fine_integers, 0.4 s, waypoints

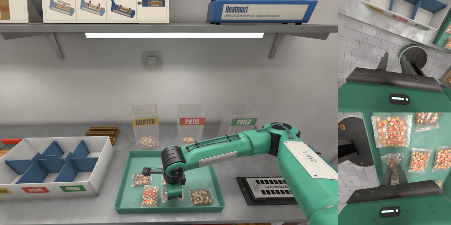R 405 -64 862, 0 0 -100, 100 -1 0, 20. L 329 472 1125, 15 0 -99, 2 -100 0, 36. Base. Head -9 34. Camera 141 -11 1438, 81 -12 -57, -15 -99 0
40486,-6433,86196,22327,22070,68,1981,32890,47158,112507,31306,281,2287,3560,0,0,0,-1505,6005

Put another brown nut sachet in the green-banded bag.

46959,-16857,96414,22560,21784,-40,1939,32886,47120,112521,31318,280,2293,3560,6,0,-2,-1499,6005
